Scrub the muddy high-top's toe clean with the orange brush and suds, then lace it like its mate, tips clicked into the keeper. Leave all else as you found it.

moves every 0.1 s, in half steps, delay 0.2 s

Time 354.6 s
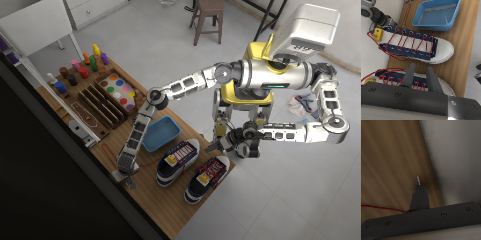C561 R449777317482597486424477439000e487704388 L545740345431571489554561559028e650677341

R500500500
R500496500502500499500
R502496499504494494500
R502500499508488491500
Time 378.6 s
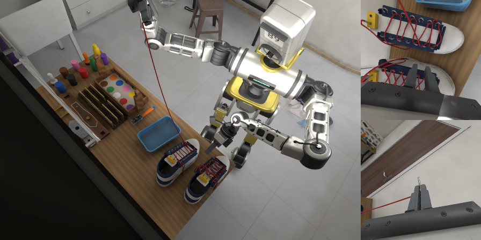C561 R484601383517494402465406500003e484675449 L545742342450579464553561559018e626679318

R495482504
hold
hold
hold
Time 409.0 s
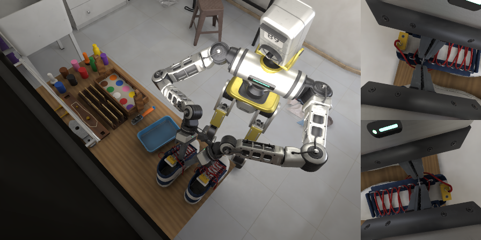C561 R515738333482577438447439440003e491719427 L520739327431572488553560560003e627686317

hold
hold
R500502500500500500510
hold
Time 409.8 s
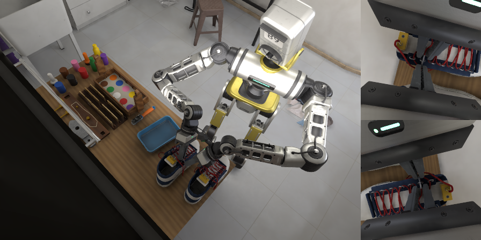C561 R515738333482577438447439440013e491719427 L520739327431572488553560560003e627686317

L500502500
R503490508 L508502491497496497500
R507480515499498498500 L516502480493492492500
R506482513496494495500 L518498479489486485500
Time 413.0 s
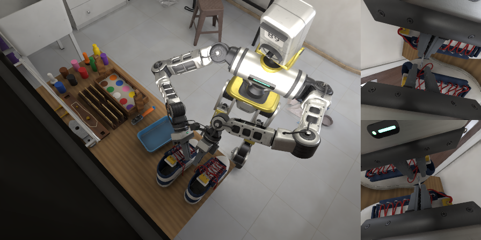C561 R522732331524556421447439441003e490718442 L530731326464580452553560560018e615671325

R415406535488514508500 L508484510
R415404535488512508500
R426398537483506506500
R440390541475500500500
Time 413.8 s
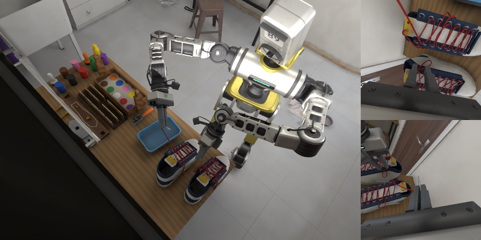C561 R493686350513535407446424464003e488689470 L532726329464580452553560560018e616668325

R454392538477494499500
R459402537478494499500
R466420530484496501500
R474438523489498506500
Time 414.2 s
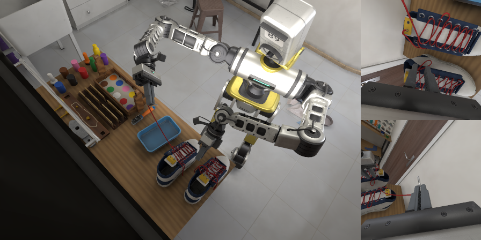C561 R483664358517519403447419475003e491681476 L532726329464580451553560560018e616668325

R485466511495500504500
R492488503
hold
R500500500
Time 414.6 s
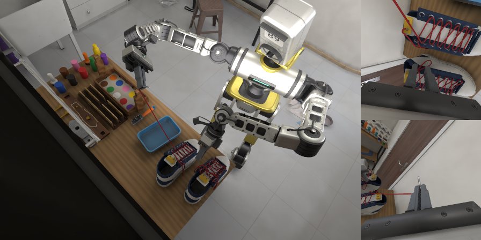C561 R478651363519511402449416481003e489684473 L532726329464580452553560560018e616668325

hold
hold
hold
hold
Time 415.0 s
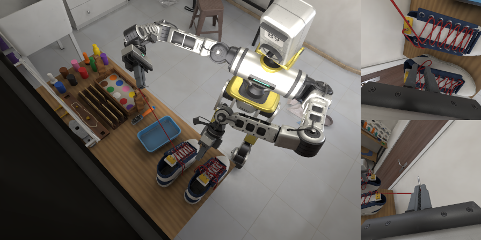C561 R478651363518511402449416481003e489685472 L532726329464580451553560560018e616668325

hold
hold
hold
hold
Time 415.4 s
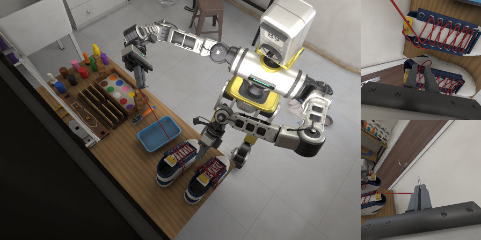C561 R478651363518511402449416481003e489685472 L532726329464580451553560560018e616668325

R503544497508502499500e518462534
R506590494516504499500e532438553
R507610496522506497500
R506612494522506497500
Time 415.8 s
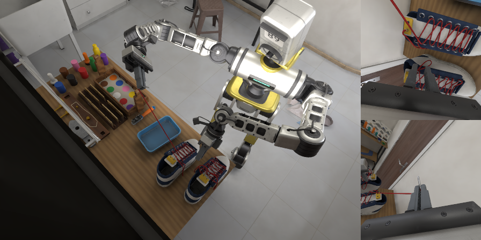C561 R478654362518513403448417479003e490682475 L532726329464580452553560560018e616668325

R506614487525504500500
R506618481528504501500 L494500502
R508624472530504501500 L466500513503502503500e477502514
R506626468530504503500 L434502528506506506500e456508527
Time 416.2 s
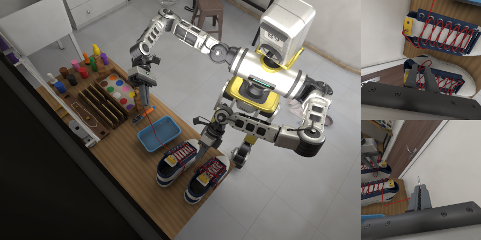C561 R479679361514529405447422468003e494675480 L532726329464580451553560560018e616668325

R504626469530504503500 L417502536506508506500
R505624471528504503500 L419502535504508507510
R523616482523500501500 L430512523504506507500
R544604492516496499500 L442520511504504505500
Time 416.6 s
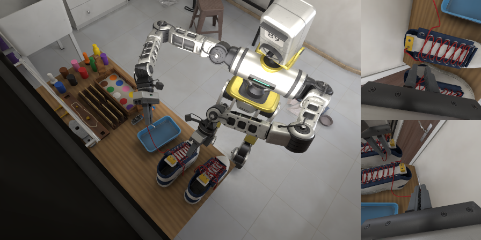C561 R481706354512550414446430452003e489689471 L520726334460580455553560560018e608670330

R547588491512494498500 L467514502
R542568482508496497500
R531544467504498499500 L499500498
R522524457
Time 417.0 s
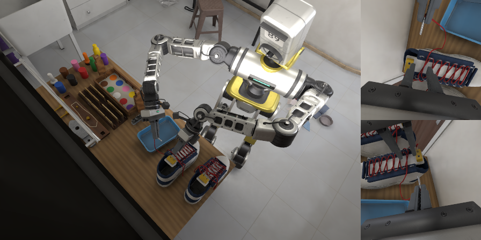C561 R488729351513561422447438443003e488701465 L508729337456580459553560560028e600675336

R511510469
R503504491500500500500
hold
hold
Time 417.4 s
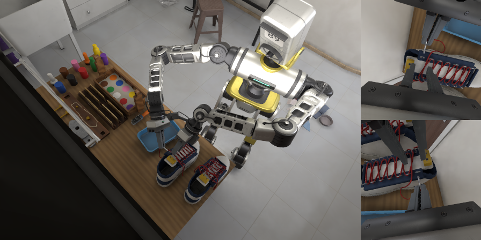C561 R494735344515562423447439441003e488711457 L508729337456580459553560560028e600675336

hold
hold
hold
hold
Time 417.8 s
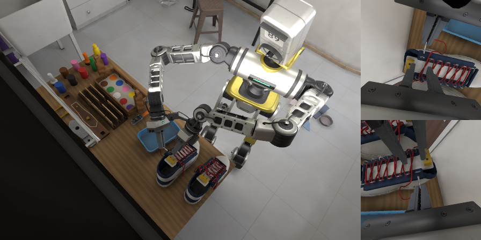C561 R493736344515562423447439441003e488711458 L508729337456580459553560560028e600675336

hold
R503500497 L495510497501502502487
R506500492 L491518492
R513500487502500499500 L491520490
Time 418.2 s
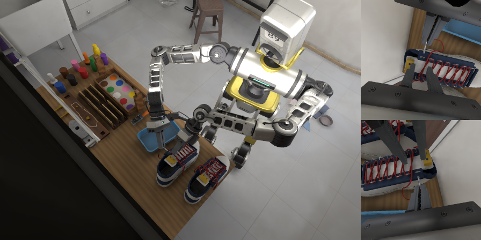C561 R493736344515562423447439441003e488710458 L508729337456580459553560560028e600675336

R520498483 L491516492500502500500
R522498482 L492514494
R520498485 L494512494
R513498489
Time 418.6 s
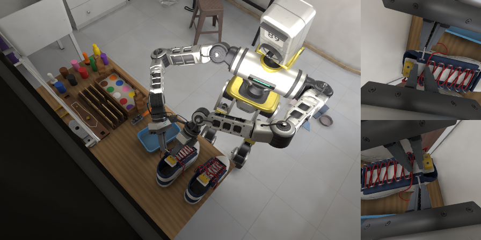C561 R496735341515563423447440440003e489712455 L506732335455579460553561559015e599678336

L498502501
hold
L500500500500500500485
hold
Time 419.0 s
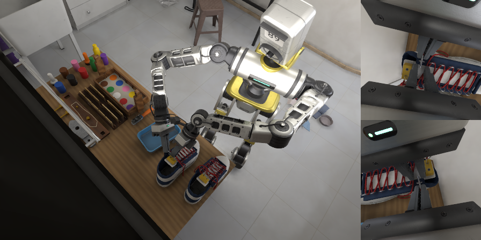C561 R499735339514563424447440440003e489714452 L505734335454579460553561559015e599679337

hold
hold
hold
hold
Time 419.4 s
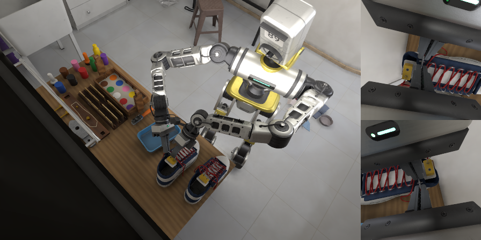C561 R499735339515563424447440440003e489714452 L505734334454579459553561559003e599679337

hold
hold
R500500500498500501510
hold
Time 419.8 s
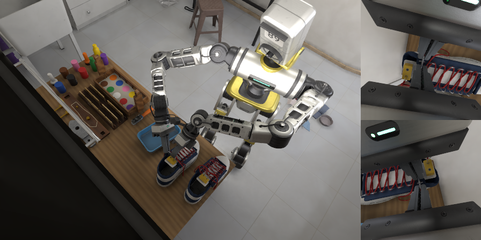C561 R499735339515563424447440440003e489714452 L505734334454579459553561559003e599679337

L501500502
R500500500
R501498502 L501500497
R501490510 L511500488
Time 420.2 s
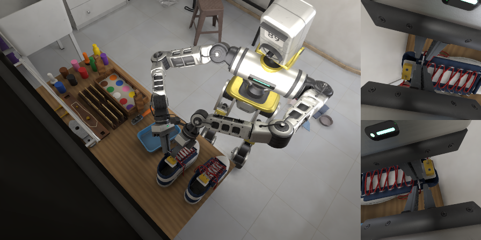C561 R499735339515562423447439441013e489714452 L505734335454579459553561559003e599679337

R506480517 L522500478
R518474511503502501500 L528498476e524486477
R527474499 L525498479
R528482491503502501500 L516496486
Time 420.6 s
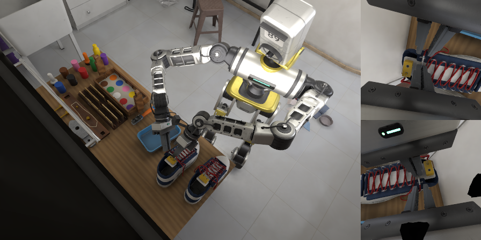C561 R500732341514562423447439441013e488712454 L509734332454579460553561559003e603678333

R525494485503502503500 L511496494500500500500
R520500485503502503500 L509490503501502502500
R516502484503502503500 L509484508503502503500
R510504486503502501500 L508482512503504503500
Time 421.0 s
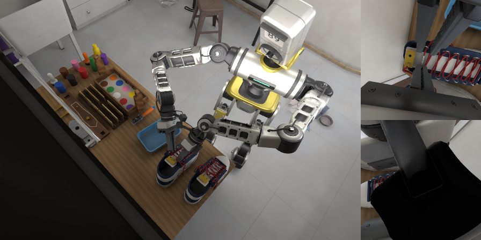C561 R505729340512564424447440440013e488713450 L512733330454579460553561559003e605677331

R505504490 L506482513503504503500
L504488507
hold
hold
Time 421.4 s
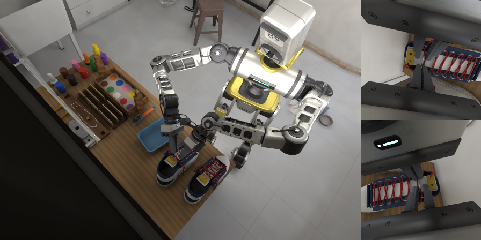C561 R508730337511566425447440440013e488715445 L514730332451579462553561559003e608675329

hold
hold
hold
R500500500500500500487
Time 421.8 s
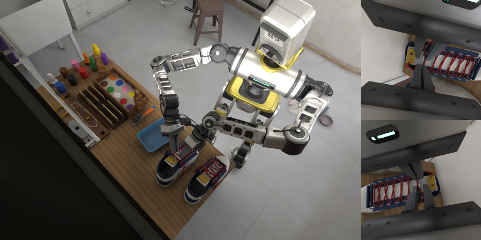C561 R508730337511566425447440440013e488715445 L514729332451579463553561559003e608675329

hold
hold
hold
L500500500500500500525
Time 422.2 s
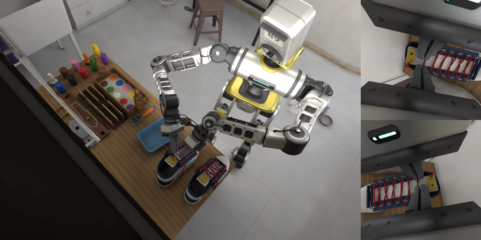C561 R508730337511566425447440440003e488715445 L514729332451579463553561559003e608675329

hold
hold
hold
R501496502 L506498500
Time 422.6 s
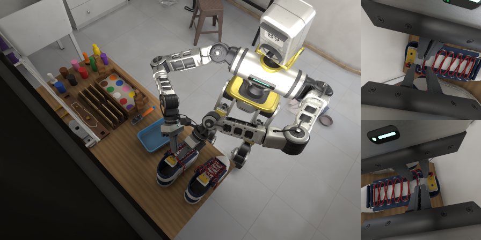C561 R508730337511566425447440440003e488715445 L514729332451579463553561559028e608675329

R500470519498500501500 L538478500
R492440534494502502500 L568456501500502500500
R476412535486504503500 L560438497499510498500
R457398529480506502500 L531434492501518496500
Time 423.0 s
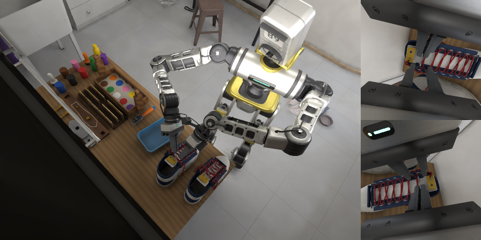C561 R507727338511565425447440440003e488714447 L517728332451579463553561559028e611673327

R447392526476506504500 L501444483501534491500
R451390525476506504500 L483456474501546489500
R462386525475502500500 L477462470501550489500
R474384530472496499500 L477464470501552489500
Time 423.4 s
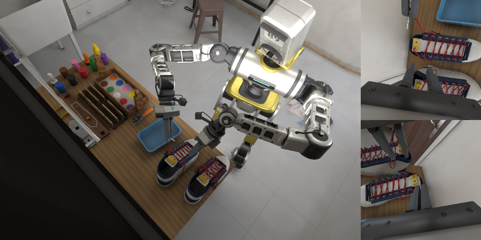C561 R499706345506555416446431451003e486704457 L525715330449580470563559551028e621667323

R479382532470494497500 L476464472500552487500
R481382532472494497500 L479466473501548489500
R482392527474494498500e506480517 L486480484500532494500e479498513
R487406523478496499500
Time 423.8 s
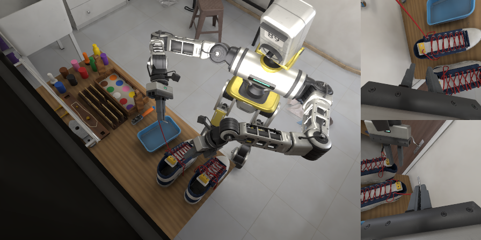C561 R493681352507537407446423466003e487693467 L520707324449585491582552523028e619669323

R490424520483496499500
R490438516488498502500
R494464508492498501500
hold
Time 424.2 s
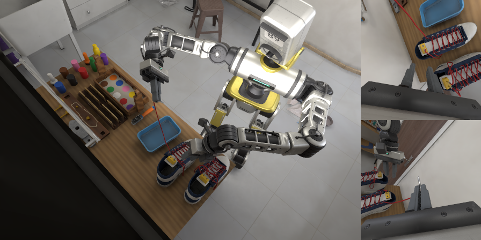C561 R490660357511521403447419476003e488691469 L518704322450587498586550512028e616669325

hold
hold
hold
hold
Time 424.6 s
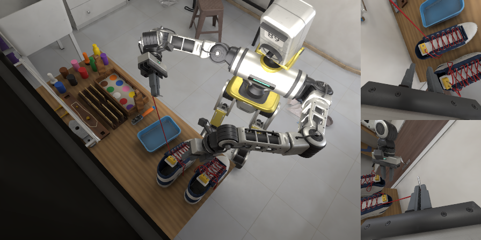C561 R489656358512518402447418479003e487691468 L518704322450587498586550512028e616669325

hold
hold
R499530492504504524500
R501560483509508547500e502510506
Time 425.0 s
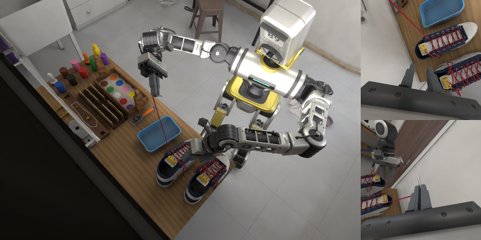C561 R489656358512518402447418479003e487691468 L518704322450587498586550512028e616669325

R502570480510510556500e501516497
R500568481509508554500e503506503
R501568483509508554500e504500511
R501568483510508556500e500520494
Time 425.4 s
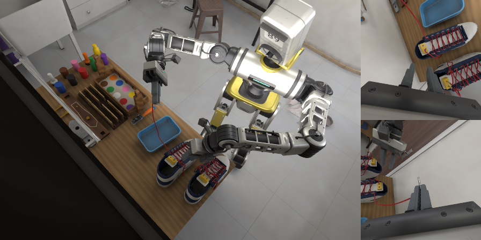C561 R489667355499525403475406476003e488693469 L518704321450587498586550512028e616669325

R500568481510508556500e497534486
R498566482507508554500e500534481
R501564483507510554500
R503560484508510556500
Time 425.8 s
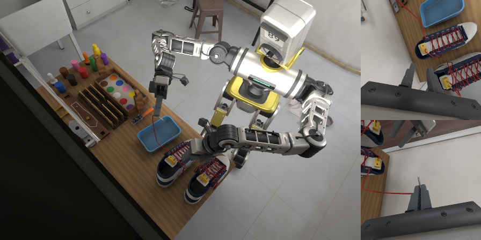C561 R489680351485528405509405471003e488696468 L518704322450587498586550512028e617669325

R510550484510510556500
R516542484510508556500
R518536485508508556500
R518536485508510556500
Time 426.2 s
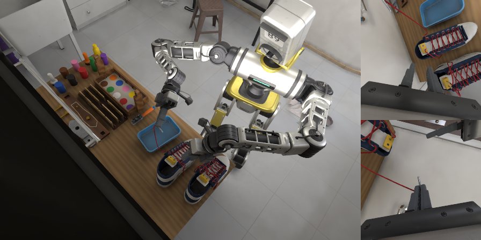C561 R490694348468524408544418463003e488706463 L518704322450587498586550512028e616669325

R520538485509510554500
R522538484509508554500
R522536484508508556500
R522536484508508556500
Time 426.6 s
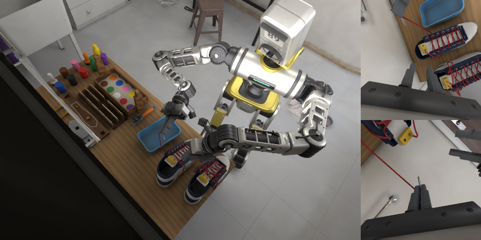C561 R495702344454513412570445455003e490717454 L518704322450587498586550512028e616669325

R526536483509508554500
R529534480508508550500
R538532475507508546500
R543532471506506542500
